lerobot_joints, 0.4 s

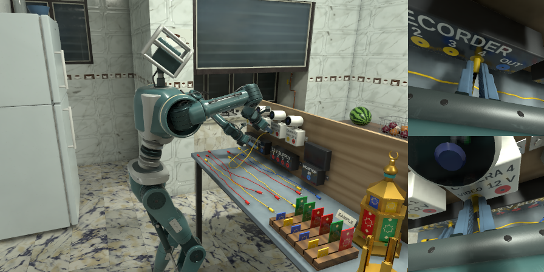R joints 106 10 -123 82 50 -49 -72, 653 -17 222, 79 7 -61, -5 -98 -18, 11. L joints 87 26 -125 80 19 -35 -66, 657 138 76, 79 -14 -60, -5 -99 16, 11. Torso joints 427. Base. Camera -341 -1304 663, 39 87 -29, 91 -41 0
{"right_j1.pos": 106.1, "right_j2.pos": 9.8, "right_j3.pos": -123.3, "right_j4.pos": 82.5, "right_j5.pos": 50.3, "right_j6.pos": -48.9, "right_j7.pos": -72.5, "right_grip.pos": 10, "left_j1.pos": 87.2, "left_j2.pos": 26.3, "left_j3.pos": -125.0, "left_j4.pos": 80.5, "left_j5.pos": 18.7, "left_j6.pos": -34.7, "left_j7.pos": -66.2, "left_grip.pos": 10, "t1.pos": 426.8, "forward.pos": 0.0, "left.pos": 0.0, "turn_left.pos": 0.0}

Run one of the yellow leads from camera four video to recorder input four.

{"right_j1.pos": 106.2, "right_j2.pos": 9.8, "right_j3.pos": -123.3, "right_j4.pos": 82.2, "right_j5.pos": 49.9, "right_j6.pos": -48.9, "right_j7.pos": -72.5, "right_grip.pos": 25, "left_j1.pos": 88.2, "left_j2.pos": 26.0, "left_j3.pos": -126.0, "left_j4.pos": 80.3, "left_j5.pos": 18.2, "left_j6.pos": -34.3, "left_j7.pos": -64.7, "left_grip.pos": 24, "t1.pos": 424.3, "forward.pos": -0.2, "left.pos": 0.0, "turn_left.pos": 0.0}
